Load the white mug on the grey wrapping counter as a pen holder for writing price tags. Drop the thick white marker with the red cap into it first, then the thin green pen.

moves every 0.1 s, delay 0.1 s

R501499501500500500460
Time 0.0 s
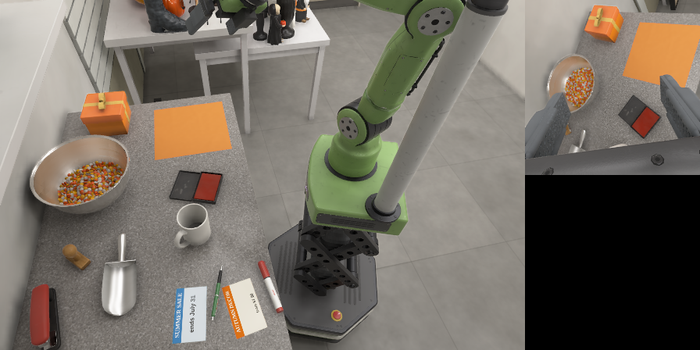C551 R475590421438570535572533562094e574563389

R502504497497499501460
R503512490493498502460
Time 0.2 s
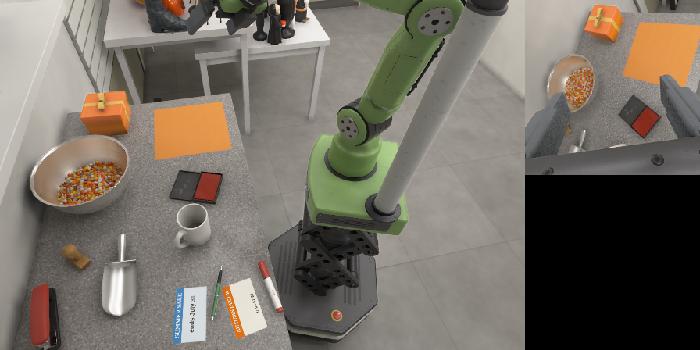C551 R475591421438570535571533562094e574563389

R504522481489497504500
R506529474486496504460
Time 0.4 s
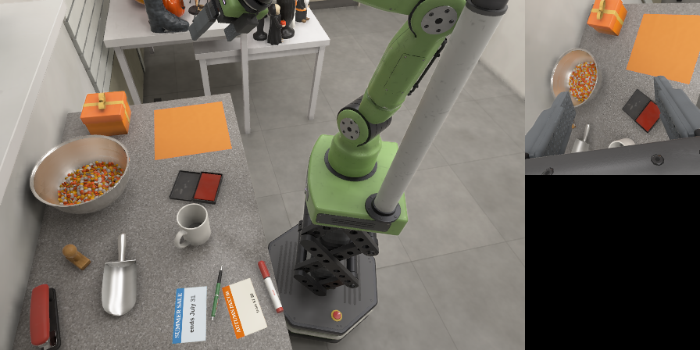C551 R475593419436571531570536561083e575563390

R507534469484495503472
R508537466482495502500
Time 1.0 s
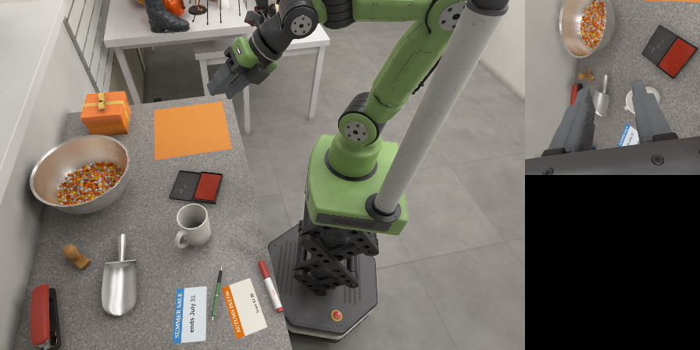C551 R479617396432574497563560549040e583563393

R508538463483495494500
R508538463484495493500
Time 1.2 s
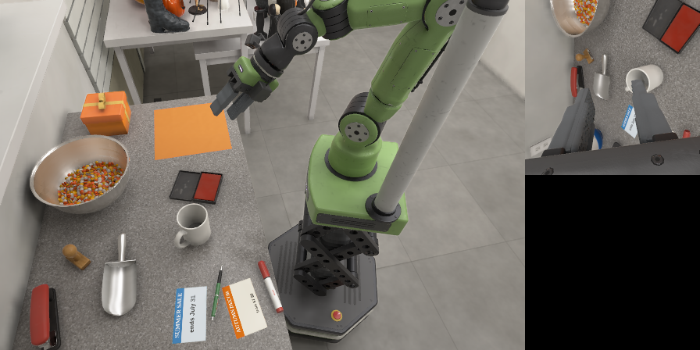C551 R481625389435575486563564544040e581563396

R508538463485495491500
R509538463485495490500
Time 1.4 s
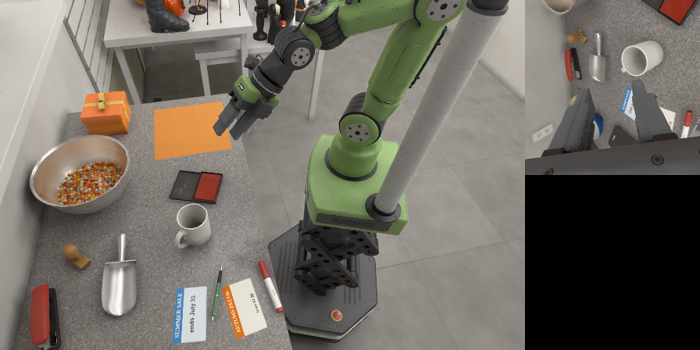C551 R482633381440576475566565539040e577562398

R509538464486496489500
R509538465487496488500
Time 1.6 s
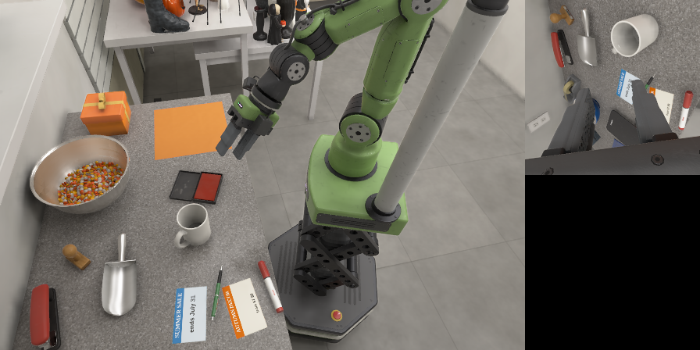C551 R484642373447577465569563535040e570561401

R510539465488496486500
R512540466489496485500
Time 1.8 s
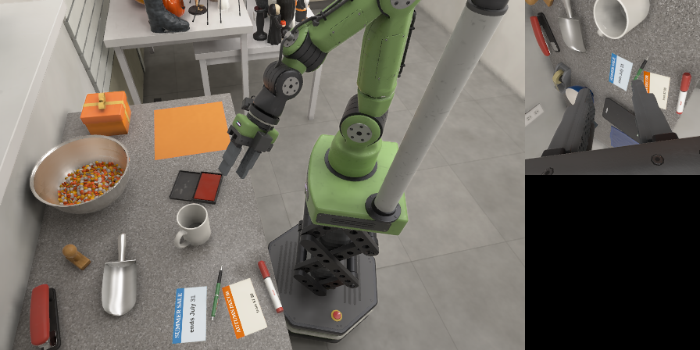C551 R486650365455578457574560531040e561561405

R514541467491496485500
R516542469493496484500
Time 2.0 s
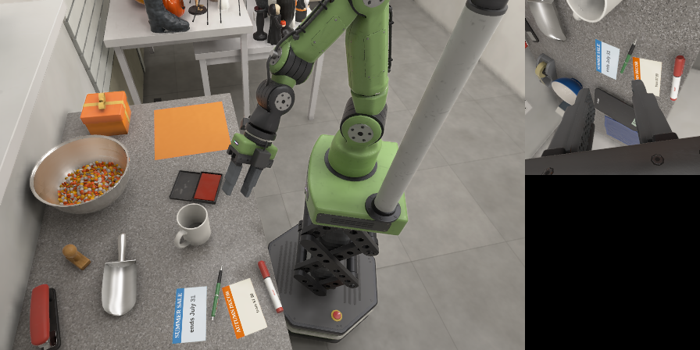C551 R488656360462579452578555529040e549563409

R518544470495497483500
R519544471496497483500
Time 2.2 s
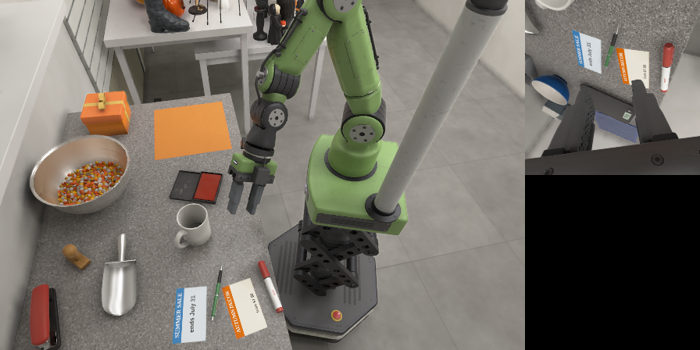C551 R490665353473580447583547529040e536567410

R519545473498497483500
R519545475500497482500
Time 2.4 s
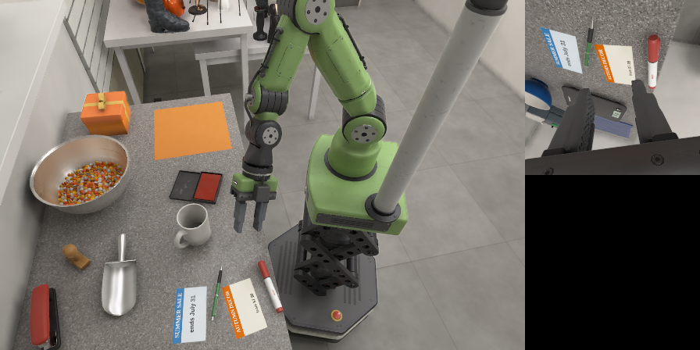C551 R494675347484581444588537529040e524573410

R519543478502497482500e455541486
R517538483504497483500
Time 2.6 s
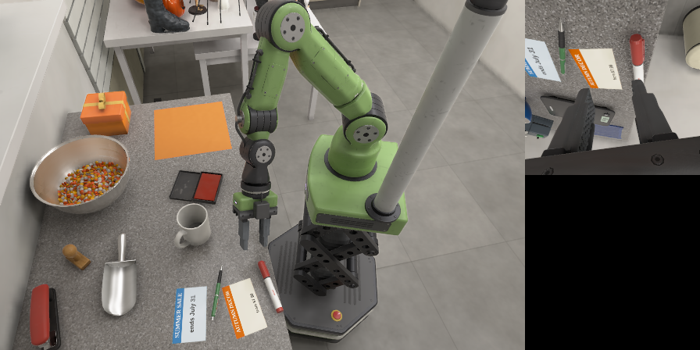C551 R499687340499583444592522532040e513581407

R514530489505498485500
R512523493505498488500
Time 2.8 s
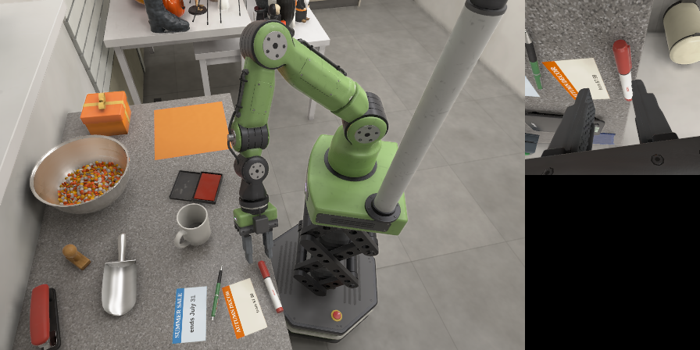C551 R502695337511584447593510535040e505589404

R509514497503499492500
hold
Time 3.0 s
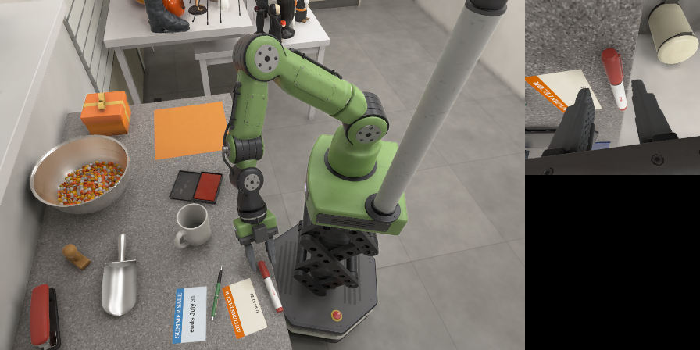C551 R504699335518584450593501536040e501595401

hold
hold
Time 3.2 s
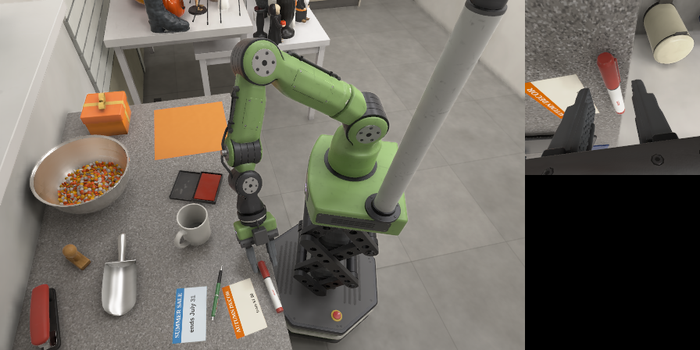C551 R504700335519584450593500536040e500596400

R501499501
hold
R502498501
hold
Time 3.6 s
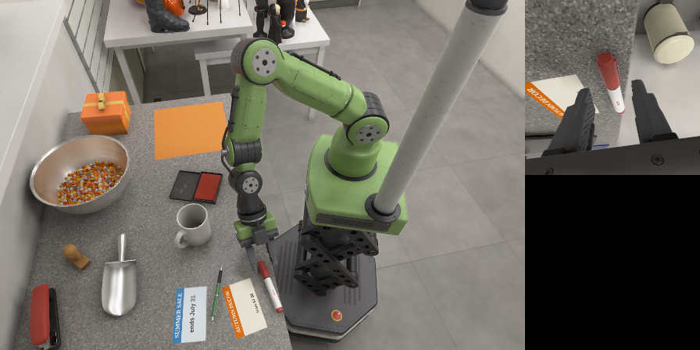C551 R504700335519584450593500536040e500596400

hold
hold
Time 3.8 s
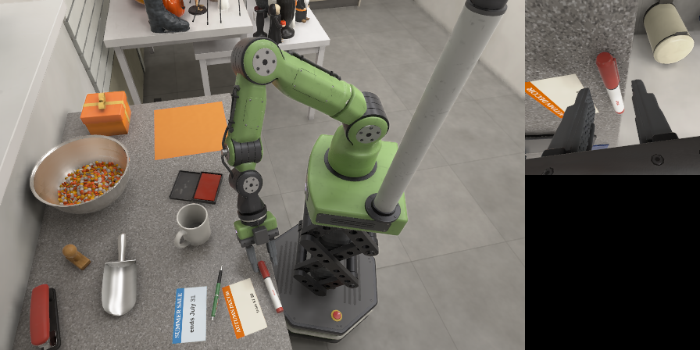C551 R505700335519584450593500536040e500596400

R502504498
R502510495501500500500
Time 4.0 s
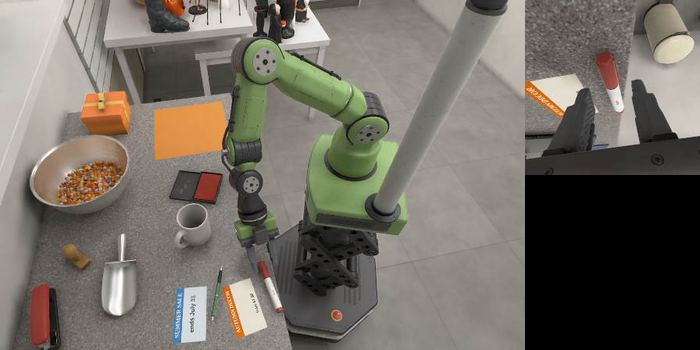C551 R505700335519584450593500536040e500596400

R503514495
R502513496500500501469
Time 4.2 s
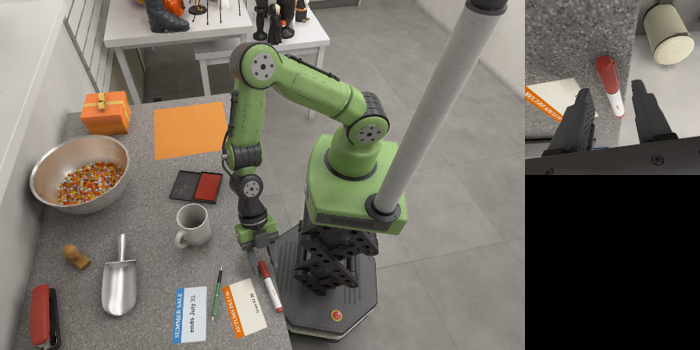C551 R505702334519585450593500536040e499598399

R502509498
R501505499
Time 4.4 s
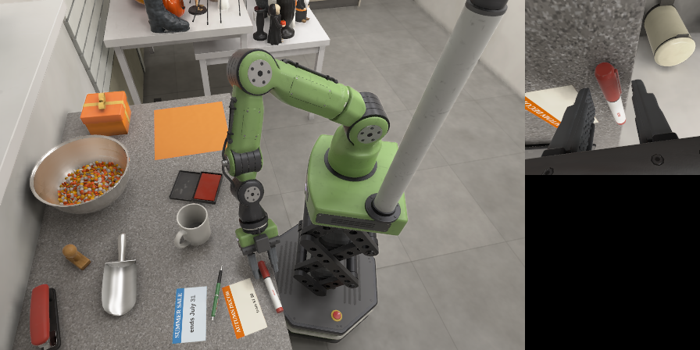C551 R505706333519585450593500536040e498601397

R502502500
hold
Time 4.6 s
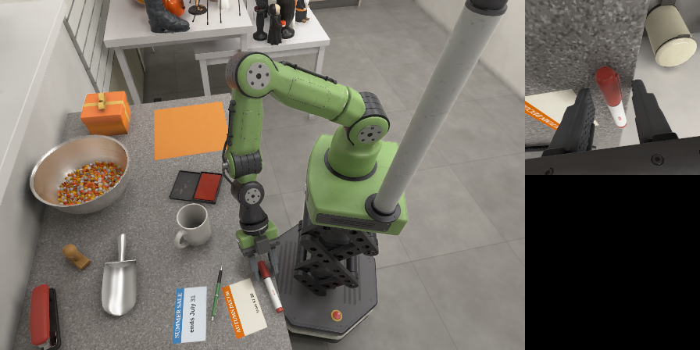C551 R505707333519585450593500536033e497602397

hold
hold
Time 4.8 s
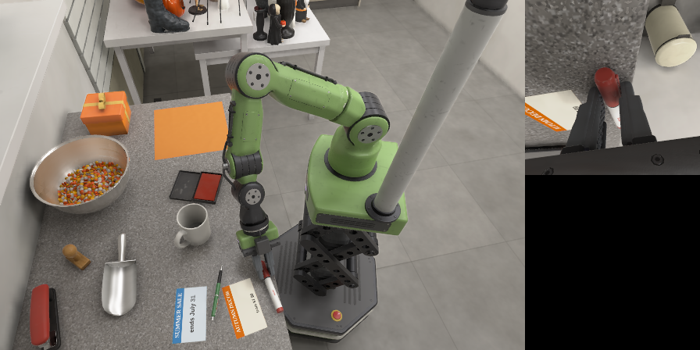C551 R506707333519585450593500536019e497602397

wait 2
R499486501500500502500
R498474501498498505500
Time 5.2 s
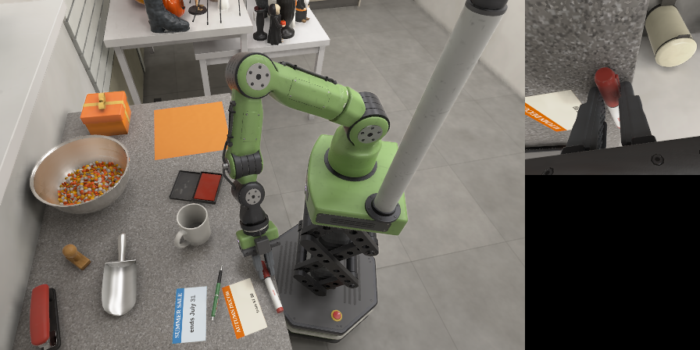C551 R506707333519585450593500536018e497602397

R496467503497496509500
R493466504496495512500
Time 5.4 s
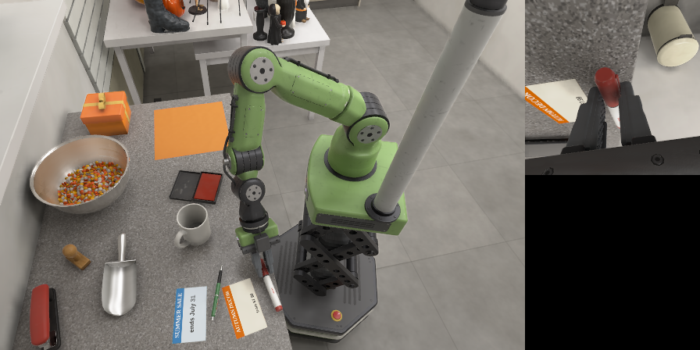C551 R505702333516585450593504537018e500598398

R489466505496494515500
R486467506496494517500
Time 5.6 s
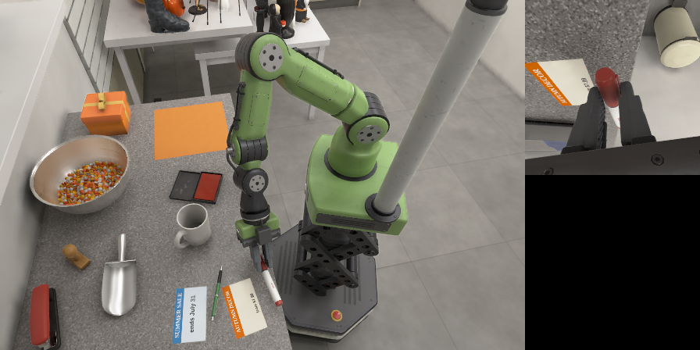C551 R503695333511585448591512540018e504591399

R484469508498493518500
R483470509499493519500
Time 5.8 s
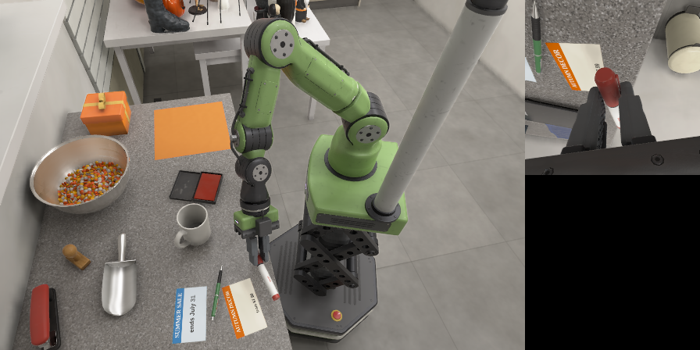C551 R500689335503584446587524543018e509585401

R480471510501494519500
R479473511502494519500
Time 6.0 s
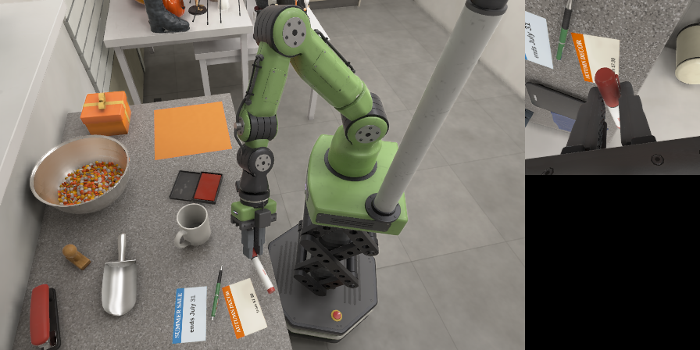C551 R497683336495584445581536547018e514580403

R477474513504494519500
R476476514505494518500
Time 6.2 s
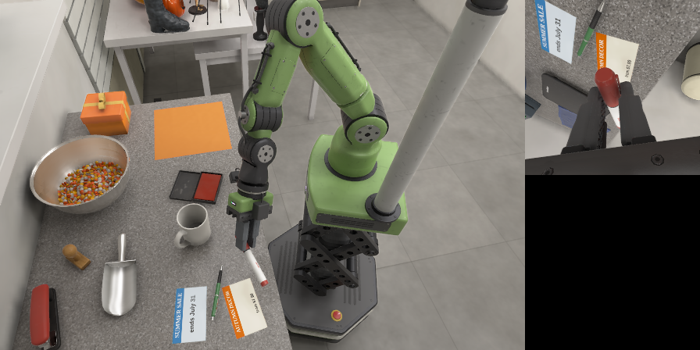C551 R492677338486583446573545551018e519576404

R475477515507494518500
R475478515508494517500
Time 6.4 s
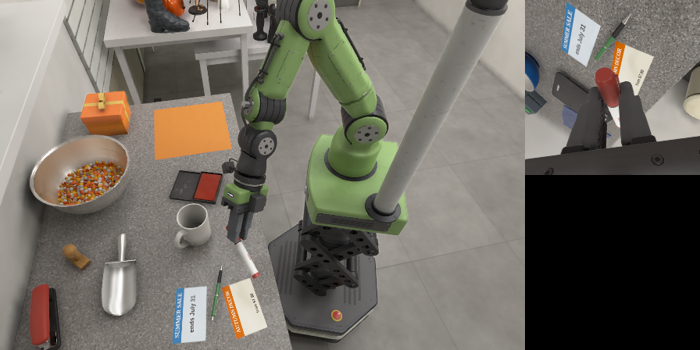C551 R487672341477583448564553556018e524573404

R474479516509494517500
R473481517510495516500
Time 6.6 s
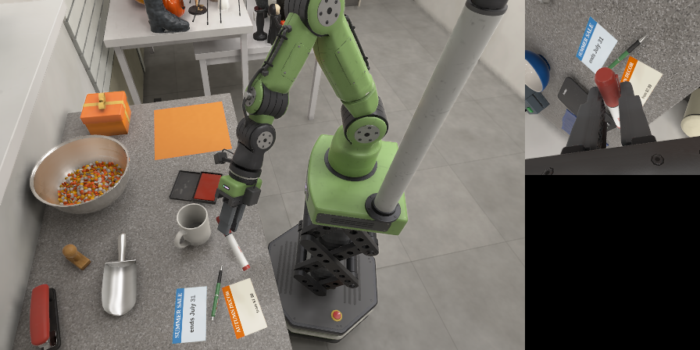C551 R482668344470582452555557562018e528571404

R472482517512495515500
R472483517513495514500
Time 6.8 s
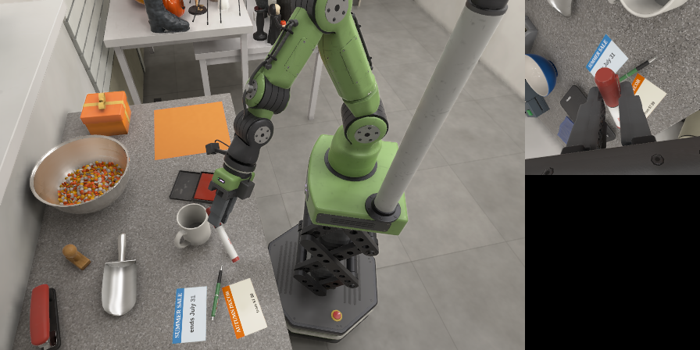C551 R476664347462581456546558568018e531569404

R472484518514495513500
R472485519515495513500
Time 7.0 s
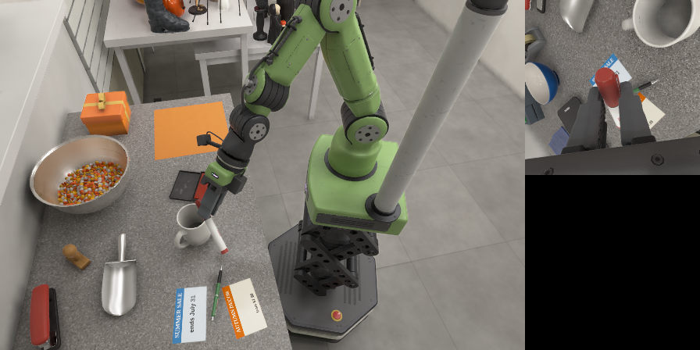C551 R470661350455581462537555575018e532569403

R472487519516495511500
R472488520516495510500
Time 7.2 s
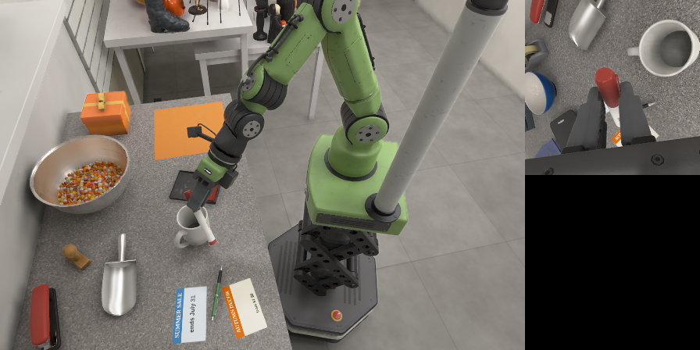C551 R463658354449580469529550581018e532568403

R471490520517495509500
R471492521518496508500
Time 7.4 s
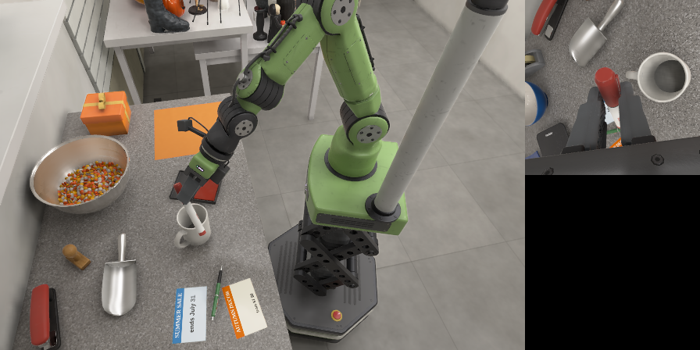C551 R457656358445580476523542588018e532569401

R475496518518496506500
R480499516518496505500
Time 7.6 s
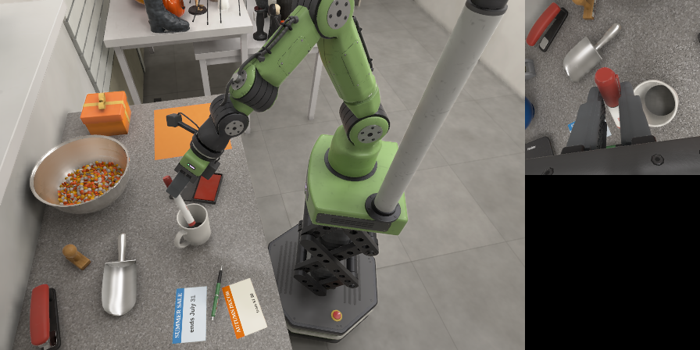C551 R451655362441579484518532593018e530570400

R488503512516496503500
R494505508513497502500
